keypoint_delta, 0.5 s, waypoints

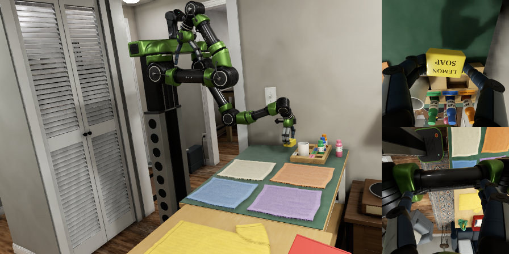R -14 -5 1493, 0 100 0, 84 0 -54, 126, tips 0 -75 146, 12 74 147, -12 74 147. L 537 534 1721, -1 100 0, 66 0 75, 65, tips 0 41 145, 12 -42 147, -12 -42 146. Base. Camera 1437, -3 22 98, 99 12 0

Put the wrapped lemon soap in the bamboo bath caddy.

R500500500499500500499500500 L579505486481499496517500505t500489499i500510499m500510499 B500500500
